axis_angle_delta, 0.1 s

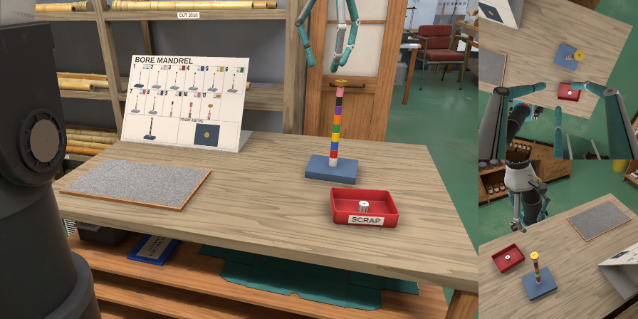R 559 -341 1071, 1 -1 -100, -37 -93 1, 60, tips 0 -36 199, 31 18 200, -32 18 199. Camera -213 -249 1210, 89 12 -43, 13 -99 -2

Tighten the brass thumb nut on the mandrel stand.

position: -0.9 0.5 -0.1; rotation: 0.37 0.56 0.74 1.2; gripper: 6.0; thumb: 0.0 0.0 0.0; index: 0.0 0.0 0.0; middle: 0.0 0.0 0.0
